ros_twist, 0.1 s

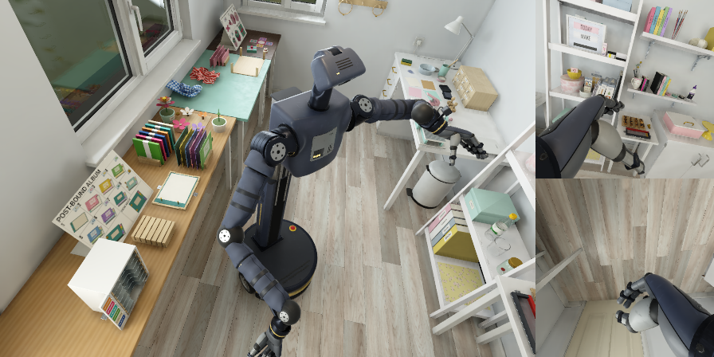R 503 -573 147, 7 -94 -33, 14 33 -93, 10, tips 15 34 124, 24 59 125, 6 59 125, -10 40 66, -22 39 60. L 495 333 594, 78 -23 -58, -41 -89 -20, 96, tips 15 12 123, 21 -106 124, 4 -106 125, -13 -107 122, -28 -104 102. Base. Camera 667 -723 1263, -52 44 -74, 58 81 8

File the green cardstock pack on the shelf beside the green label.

right_twist: {linear: {x: -0.011, y: -0.004, z: 0.003}, angular: {x: 0.00, y: 0.00, z: 0.00}}
right_gripper: {position: 0.010}
right_thumb: {thumb_x: 0.000, thumb_y: 0.000, thumb_z: 0.000}
right_index: {index_x: 0.000, index_y: 0.000, index_z: 0.000}
right_middle: {middle_x: 0.000, middle_y: 0.000, middle_z: 0.000}
right_ring: {ring_x: 0.000, ring_y: 0.000, ring_z: 0.000}
right_little: {little_x: 0.000, little_y: 0.000, little_z: 0.000}
left_twist: {linear: {x: 0.003, y: -0.017, z: 0.002}, angular: {x: 0.00, y: 0.00, z: 0.00}}
left_gripper: {position: 0.096}
left_thumb: {thumb_x: 0.000, thumb_y: 0.000, thumb_z: 0.000}
left_index: {index_x: 0.000, index_y: 0.000, index_z: 0.000}
left_middle: {middle_x: 0.000, middle_y: 0.000, middle_z: 0.000}
left_ring: {ring_x: 0.000, ring_y: 0.000, ring_z: 0.000}
left_little: {little_x: 0.000, little_y: 0.000, little_z: 0.000}
cmd_vel: {linear: {x: 0.044, y: 0.000}, angular: {z: -0.11}}
